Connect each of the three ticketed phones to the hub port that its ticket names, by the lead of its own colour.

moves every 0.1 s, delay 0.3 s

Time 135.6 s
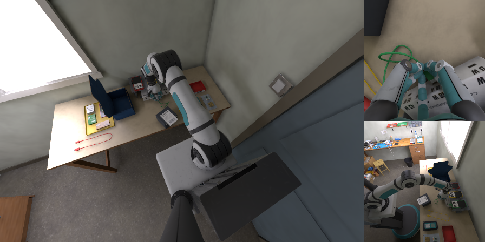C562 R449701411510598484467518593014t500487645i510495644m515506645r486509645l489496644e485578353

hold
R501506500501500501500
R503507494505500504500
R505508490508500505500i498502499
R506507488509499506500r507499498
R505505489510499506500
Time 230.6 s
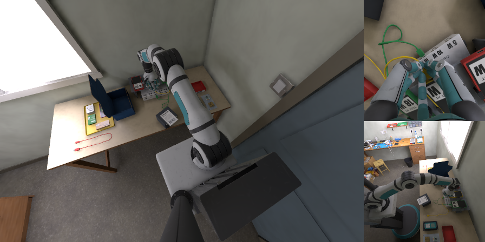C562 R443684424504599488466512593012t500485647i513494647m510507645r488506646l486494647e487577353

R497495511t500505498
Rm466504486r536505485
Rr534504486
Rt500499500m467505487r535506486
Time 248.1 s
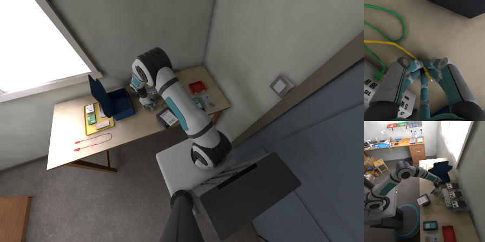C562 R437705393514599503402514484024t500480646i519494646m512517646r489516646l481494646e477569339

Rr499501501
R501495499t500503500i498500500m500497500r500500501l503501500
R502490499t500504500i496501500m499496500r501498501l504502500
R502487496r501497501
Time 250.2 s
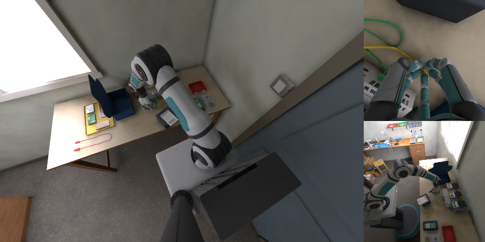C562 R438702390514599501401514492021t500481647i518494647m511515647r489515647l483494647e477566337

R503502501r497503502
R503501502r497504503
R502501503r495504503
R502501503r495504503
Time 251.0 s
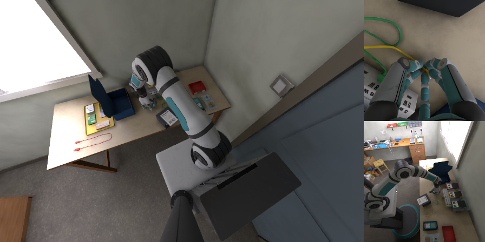C562 R438703392513599501401513495019t500481647i518494647m511515647r492513645l482494647e477567339

R502503503
R501503502r498504502
R501501502r503498498
R501501502r504496498
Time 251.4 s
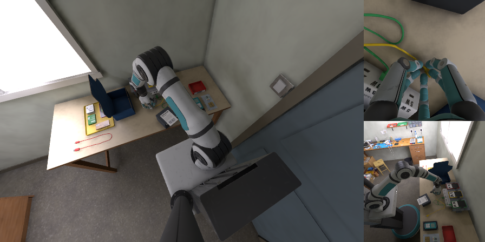C562 R437704393513599501401513495024t500481647i518494647m511515647r486517648l482494647e477569339

R501501502r504497498
R501501501
hold
Rm499500500
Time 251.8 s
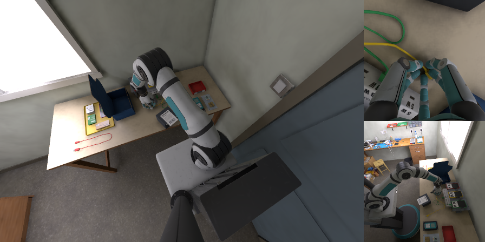C562 R437705395514599501401514494023t500481647i518494647m511515647r487516648l482494647e477570340

Rt500501500
Rr501499499
hold
Rm498500500
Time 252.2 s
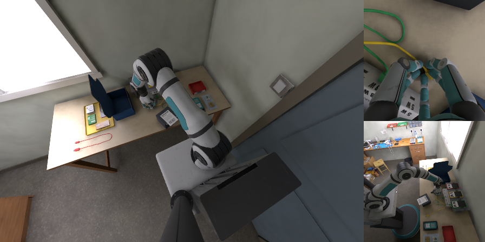C562 R437705395514599501401514495022t500481647i518494647m512515647r488516647l482494647e477570340

hold
hold
R503499495500497500500
R504499490500495500500m498500499
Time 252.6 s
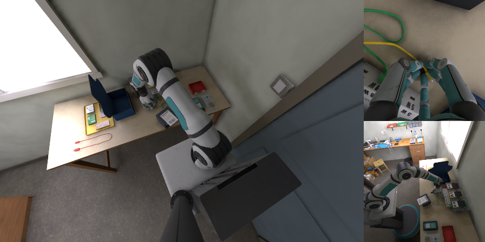C562 R437705395514599501401514495021t500482647i518494647m511515647r489515646l482494647e477570340

R504499487500494500500r502500500
R504499488500494500500t500498500i501499500m499501499r501501500l499499500
R503499492500496500500t500496500i504499500m501504499r499504500l496499500
Rt500496500m502504499
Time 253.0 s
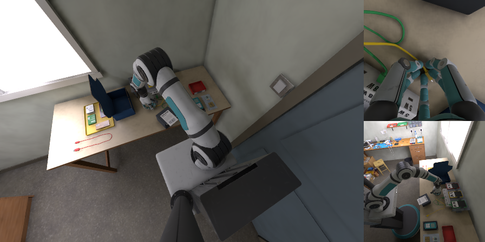C562 R438705392514599502401514490021t500482647i518494647m511515647r488515646l482494647e477568339

Rt500496500i503499500m502504500r499504500
R501498500m502502501r499502500
R501494500t500499500m501500501r499500500
R501490500t500502500i498500500r500498500l502500500
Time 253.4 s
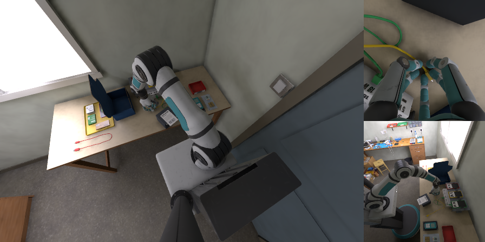C562 R439705390514599502402514485027t500479647i521494647m512518646r488518646l479493647e477567338

R502490498t500505500i496501500m498496500r502496500l504501500
R502491497t500504498i494502497m496495497r504495497l506502497
R502492495t500514492i480507488m487482488r513483488l521507488
R502493495t500501500i499500500m499499500r501499500l501500500
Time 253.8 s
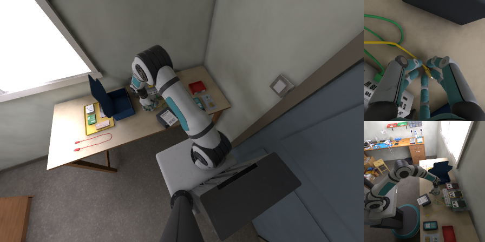C562 R439703390514599502402514485030t500477646i521493647m514519647r487518646l479493647e477566337

R501496496t500504499i495502498m497495498r503495498l505502498
Rt500504499i494502497m496495497r503495497l506502497
Rt500496502i505499503m503504503r497504503l496499503
Rt500495503l493498504
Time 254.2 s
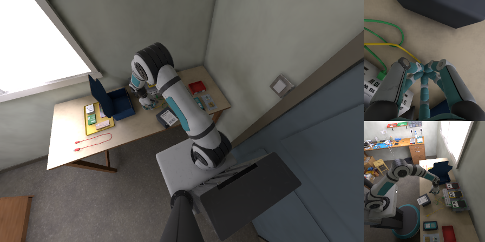C562 R439700388514599502402514485011t500485644i511496643m508511643r493510643l489496643e478563335

hold
Ri504499502
hold
hold
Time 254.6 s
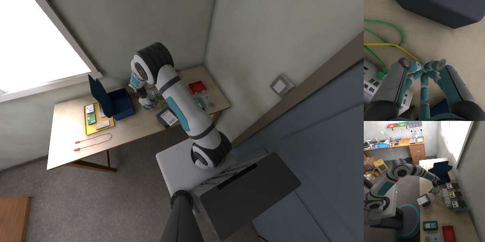C562 R439700388514599502402514485018t500482646i515495645m510514646r491513646l485495646e478563335

R502499499t500497500i504499500m502503500r498503500l496499500
R502499497t500493500i507498500m504506500r495506500l493498500
R502499496t500491500i509497500m505507500r494508500l491497500
R502499496
R501499497
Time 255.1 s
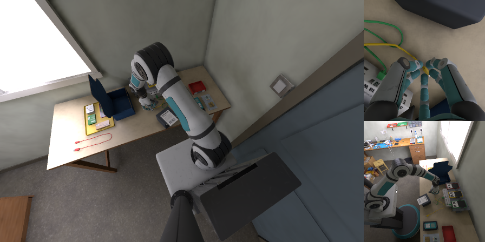C562 R439700387514599502402514485026t500479647i520494646m512517646r488517646l481494646e478563335

R501499497
hold
hold
hold
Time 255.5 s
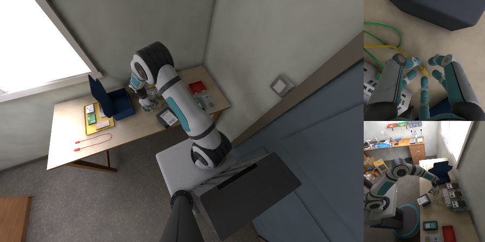C562 R439700386514599502402514485039t500472647i527492647m516522646r483523646l474491646e478562335

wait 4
R505501500
R508504501500501500500
R507505501
R504505501
R502504500
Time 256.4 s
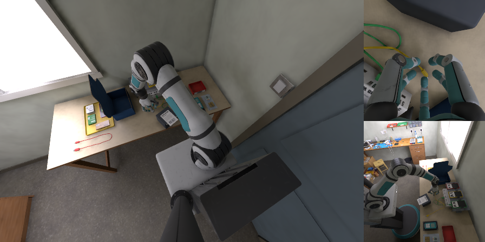C562 R441701386514599502402514486040t500472647i527492647m516522646r483523646l474491646e479562335

R502502500
R502502501
R502502502r499501502
R502502502r498501502
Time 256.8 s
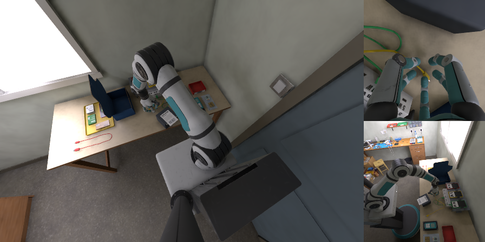C562 R441702387514599502402514486039t500472647i527492647m516522646r484522645l474491646e478563336

R502502502
Rr496503503
R502501500r495504503
Rr495505504
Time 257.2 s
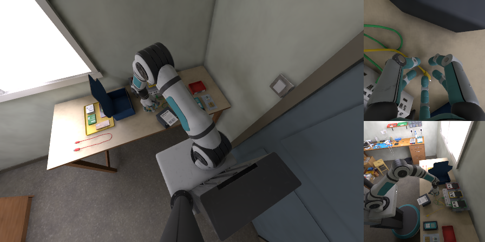C562 R441703388513599502402513486037t500472647i527492647m516522646r486520645l474491646e478564337

Rr495505504
Rr494506504
hold
Rr494507504
R501500498r493508504
R502498497
R502498496r493509503
R502499496
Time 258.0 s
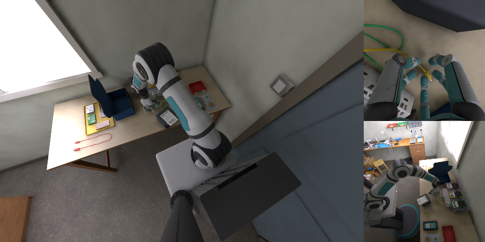C562 R441702388513599502402513486037t500472647i527492647m516522646r485520646l474491646e479564337

R501501497r497507502
R501503498r499505501
R501505499r500505501
R502506499r501505501
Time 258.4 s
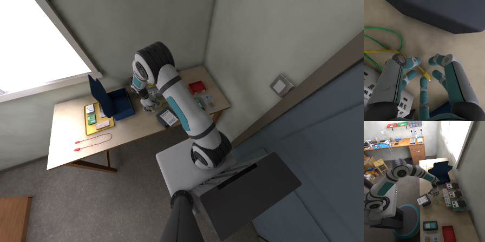C562 R441702387513599502402514486042t500472647i527492647m516522646r480524648l474491646e479563336

R502505499r501505502
R503505500
R503505501r501505503
R503505501
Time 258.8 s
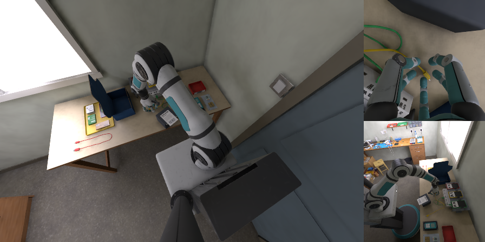C562 R441702387513599503402513486041t500472647i527492647m516522646r481523646l474491646e478563336

R502505501
R502505501
R503504500r496506504
R503504499
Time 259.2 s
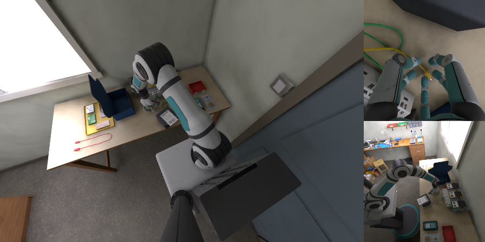C562 R440702388513599503402513486039t500472647i527492647m516522646r486522645l474491646e478564337

Rr493506505
hold
Rr491506505
hold
Rr490507504
Rr490507504
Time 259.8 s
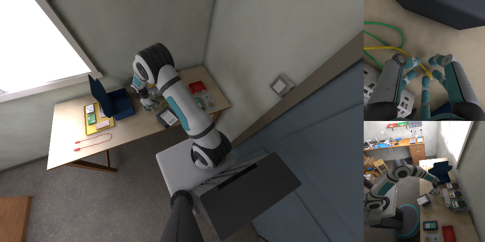C562 R440702389513599502402513486038t500472647i527492647m516522646r488522646l474491646e478564337

R503504498r497505502
Rr503497498
Rr506495497
hold
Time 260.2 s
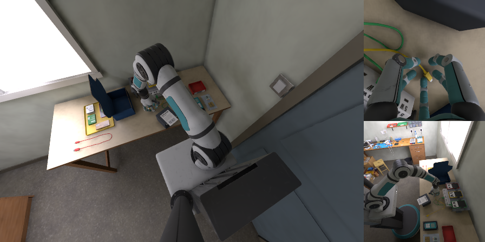C562 R441704388513599502402514486045t500472647i527492647m516522646r478528650l474491646e478565337

hold
hold
hold
hold
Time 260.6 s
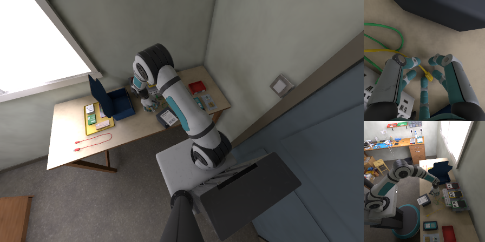C562 R441704388514599502402514486040t500472647i527492647m516522646r483524647l474491646e478565337

hold
hold
hold
hold
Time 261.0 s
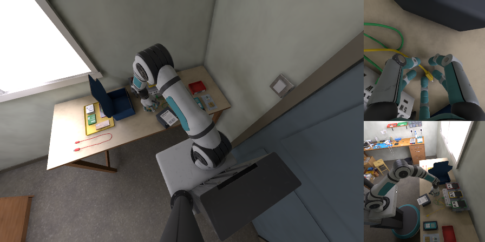C562 R441704388514599502402514486040t500472647i527492647m516522646r483523647l474491646e478565337

hold
hold
R501499500500499497500
R501500501501498494500
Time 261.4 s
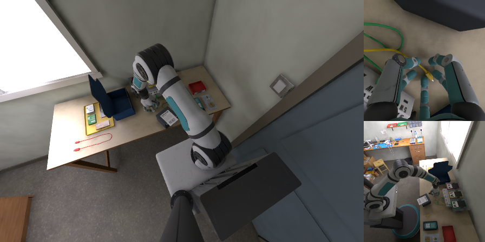C562 R441704388514599502402514486040t500472647i527492647m516522646r483523647l474491646e478565337

R500501502501498494500
R500502502501499494500
R500501502501500496500
R500499502
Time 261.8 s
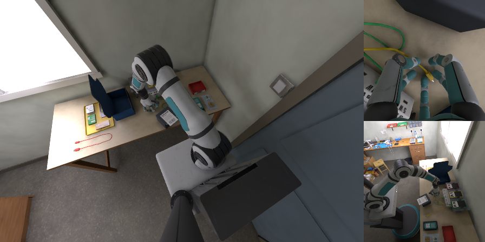C562 R441704389518598503403518485040t500472647i527492647m516522646r483523647l474491646e477566337

R501497503
R501496503
R501496503
R501496503
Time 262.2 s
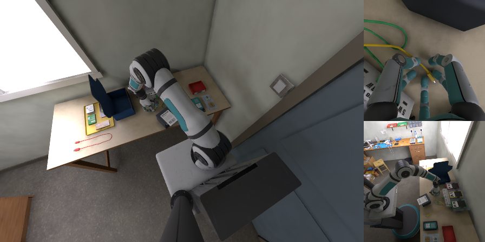C562 R441704390524597504404524484040t500472647i527491647m516522646r483523647l474491646e475569337

R501497503
R500497504
R500498505
R500498505
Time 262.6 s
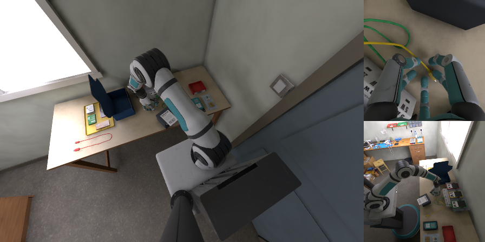C562 R441703391524597504404524484040t500472647i527491647m516522646r483523647l474491646e475569338

hold
hold
hold
R501499500
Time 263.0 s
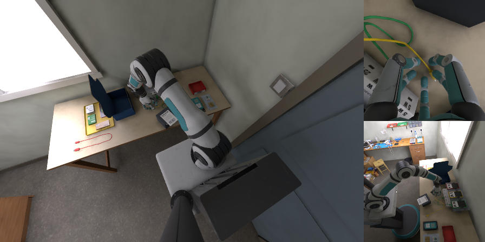C562 R440703393524597504404524484040t500472647i527492647m516522646r483523647l474491646e475570338

hold
hold
R500501497500504503500t500502500i498500500m499499500r501498500l501501500
R499503494500507505500i498501499m499498499r502497499l502501499
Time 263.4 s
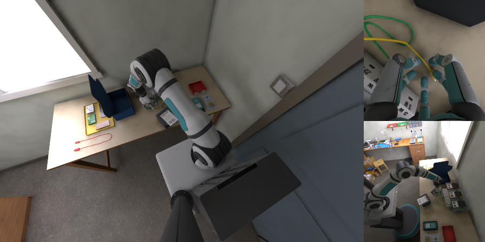C562 R440703394524597504404524484040t500472647i527492647m516522646r483523647l474491646e475570338

R500505494499507505500t500505498i493502497m496494497r505494497l507502497
R500505496499505504500t500502500i498501500m499498500r502498500l502501500
R500503498500503502500i500500501m500500501r500499500l499500500
Rt500503499i497501499m498498499r502497499l502501499
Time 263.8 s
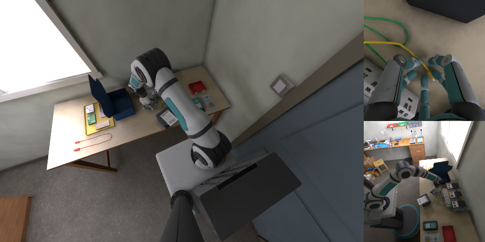C562 R439704392519598502402519491034t500475646i524492646m515520646r485520646l476492645e476569339

Rt500501501i499500501m500500501r500499501l500500501
Rt500501499i498500499m499499499r501499499l501500500
Rt500504499i495502498m497496498r503496498l505501499
Rt500502501i499500501m499499501r501499501l500500501
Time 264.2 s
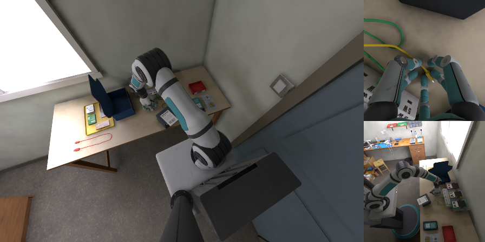C562 R439705392517598501402517494029t500477646i522493645m513518645r487518645l478493645e476569339

Rt500503501i498501501m499499501r501499501l502501501
Rt500503501i499500502m499499502r501499502l502501502
Rt500504500i496501500m498497500r502497500
Ri496501500m498496500r502497500l505501500
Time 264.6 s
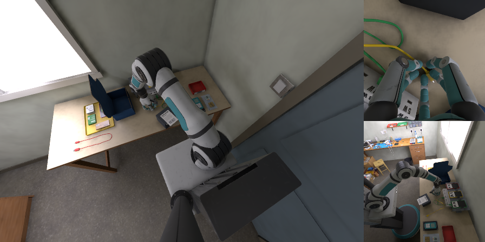C562 R439705391517598501402517494025t500480647i520493646m512517646r488516646l479493646e476569339

Rt500502499i497501499m498497499r502497499l504501498
Rt500505497i493502496m495494496r505494496l508502496
Rt500508496i489504494m492491494r508490494l511504494
Rt500508497m492491494r508491494l510503495
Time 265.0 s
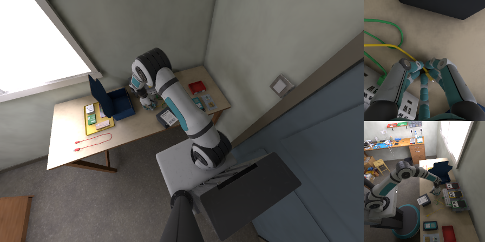C562 R439705391517598501402517494019t500483646i516494646m512514647r489514647l483495647e476569339

Rt500505498
hold
Rt500495502i505498503m499503502r500504502l495499503
Rt500494503i505498504m499504503r500505503
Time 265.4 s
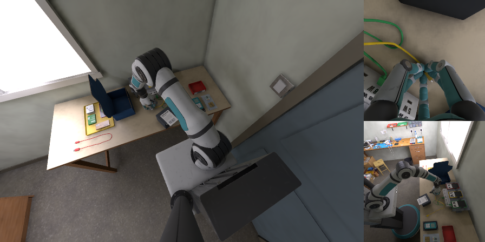C562 R439705391517598501402517494010t500489644i510497643m510510644r490509645l490496643e476569339

R501497499t500494503r501505502
R501495499t500498501m497502501r502504501
R502491499
R502488499t500501500
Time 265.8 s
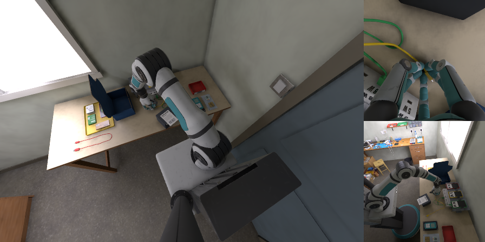C562 R439705391517598501402517494018t500484647i514495646m511514648r489513647l486496646e476569339

R501489500t500501500m497499499r503500500
R501491500m496498498r503499499
R501495500r504499499
Rr504498498
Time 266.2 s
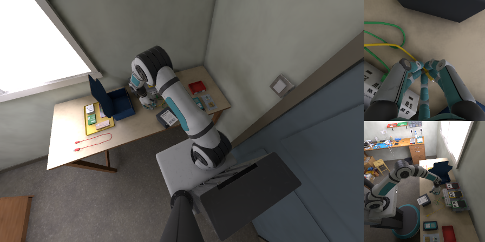C562 R439701391517598501402517494020t500484647i515495647m511515648r489515648l485495646e477567338

Rm496498498
Rr504498498
Rm496497497
Rr505498498
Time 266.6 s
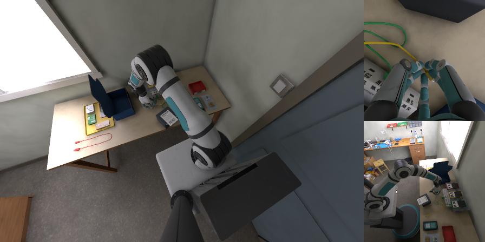C562 R439700391517598501402517494018t500484647i515495647m510514648r489514648l485495646e478566337

Rm495498498
R503496499500498500500m495498498
R509488499500494500500r505499498
R517479499500489500500
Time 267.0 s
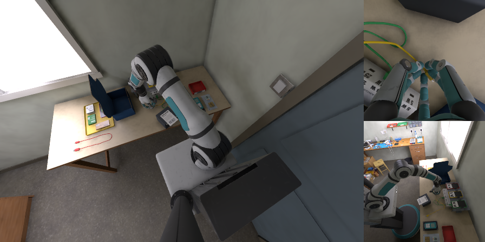C562 R439700391517598501402517494017t500484647i515495647m510513647r490513647l485495646e478566337

R526473498500483500500
R531473498500480500500m494499498r505499498
R534477499500479500500r506499498
R536481500500478500500
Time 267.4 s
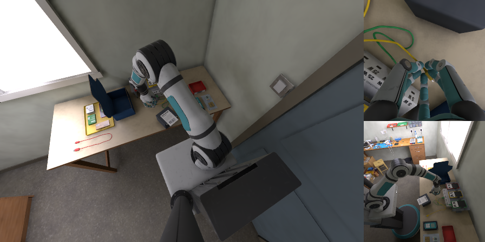C562 R446693391517598504404517478016t500484647i515495647m510513647r490513647l485495646e483558334

R537485500500478500500
R536489500500478500500m493499498
R534493500500478499500
R533496501500478499500r506500498
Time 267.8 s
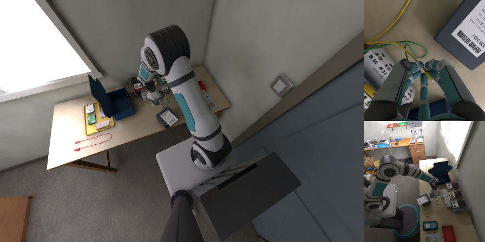C562 R460684391514599509416517449016t500484647i515495647m510513647r490513647l485495646e493548330

R531500501500478500500
R530503500500478500500m493499497r507500498
R529506500500478500500
R528509500500479500500
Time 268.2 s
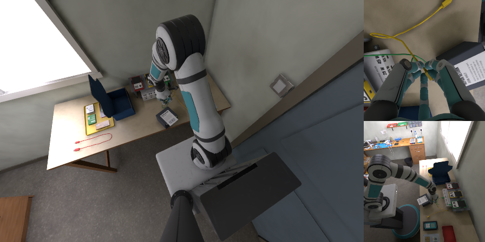C562 R472683392512598513434517427016t500484647i515495647m510513647r490513647l485495646e499543328

R527512501500479500500
R526516501500478500500
R525523500500479500500m492499498
R522528499500481500500
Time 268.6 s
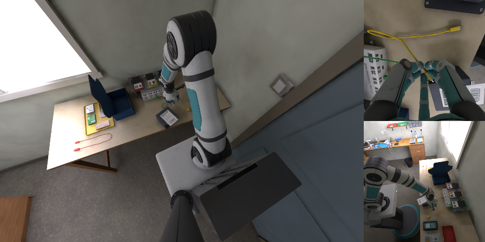C562 R485687392506599516465517408017t500484647i515495647m510513646r490513647l485495646e506542329

R516529499501484500500r508499498
R510523499501489500500r508499497
R506512499500495500500m492499497
hold
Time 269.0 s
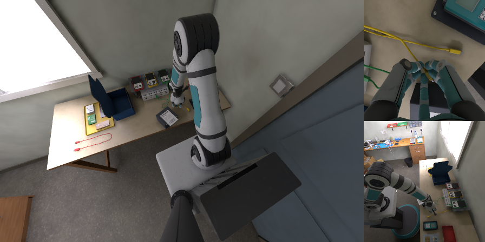C562 R494699392501599517492517402017t500484647i515495647m510513647r490513647l485495646e509546337

hold
Rr509499497
R500499499
hold
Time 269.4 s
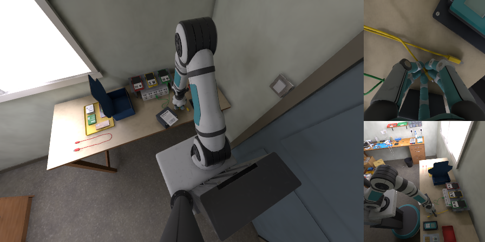C562 R495702392500599517496517402017t500484647i515495647m510513647r490513647l485495646e509548339

Rm492498497
hold
R501499500500499499500
R501500501500495496500
R500501503500492493500m491498496r510499497
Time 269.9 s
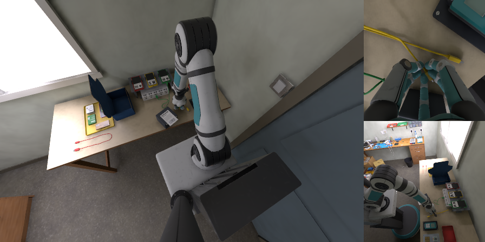C562 R495702392500599517496517402017t500484647i515495647m510513647r490513647l485495646e509548339

R499501503500490491500
R500501503500489491500
R500501503500489491500
R500501503501489491500
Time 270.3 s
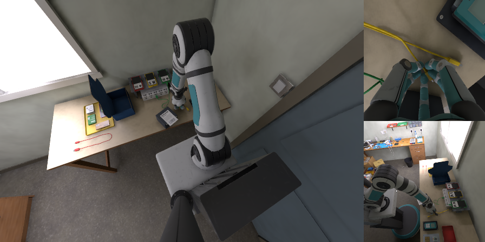C562 R495702393508598517508517402016t500484647i515495647m510513647r490513647l485495646e506550339

R500501503502489491500
R500501503502489491500
R500501503503488490500
R500501503503488491500
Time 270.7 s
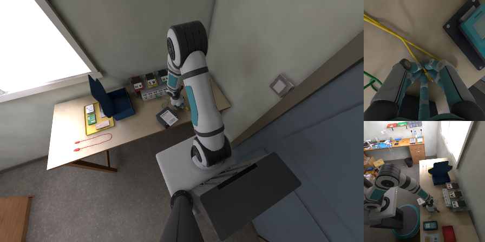C562 R495703394516597520524515404016t500484647i515495647m510513647r490513647l485495646e503551340

R500500503503490492500
R501500502503492494500
hold
R501500499500499499500r511500497
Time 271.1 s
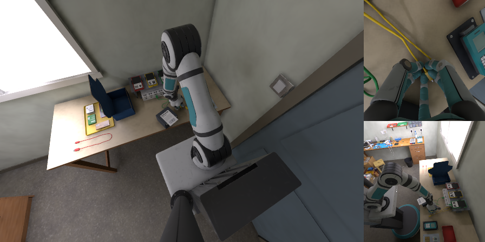C562 R495704396526592528544514411016t500484647i515495647m510513647r490513647l485495646e498553340

Rr511500496
R501499500m490498497
R501499500
Rm490498496
